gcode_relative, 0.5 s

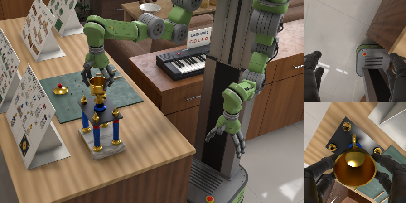R 601 -260 1085, 0 0 -100, 29 -96 0, 62, tips 19 -39 146, 18 38 146, -18 40 146, -18 -41 146. L 384 252 901, 0 0 -100, 0 -100 0, 126, tips 18 74 147, 18 -74 147, -18 -74 147, -18 74 147. Base. Camera 1532 731 1956, -65 -49 -58, -63 78 4

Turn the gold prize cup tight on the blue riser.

T1 G91 G1 X-0.1 Y-0.4 Z-0.2 A-0.1 B-0.2 C-54.6 S46.6
